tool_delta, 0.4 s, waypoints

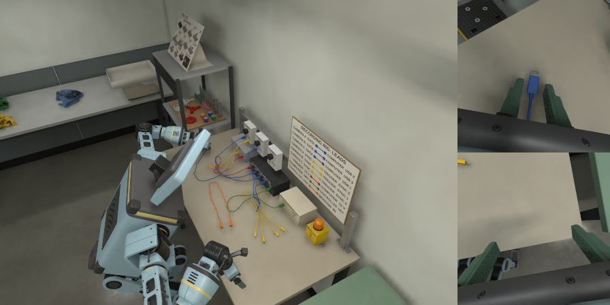R -22 1162 666, 31 94 15, 45 0 -89, 110. L -206 1290 1668, 27 77 58, 90 1 -43, 31. Base. Camera 1310, -3 63 78, 100 4 0

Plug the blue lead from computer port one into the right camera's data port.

R500500500 L498500505500500500469 B500500500
